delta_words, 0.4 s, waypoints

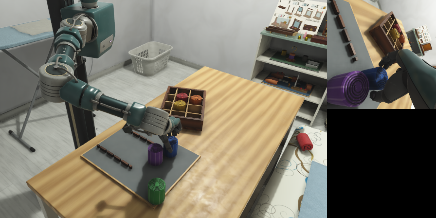R 49 621 703, 33 94 5, 9 -9 99, 62, tips 15 8 125, 23 85 126, 7 86 126, -10 40 66, -21 39 59. Base. Camera 689, 2 56 83, 100 -4 0

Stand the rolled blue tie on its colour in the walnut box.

R down 5 tipaway 0 close 2t501503500i499497500m499497500r500500500l500500500 B500500500
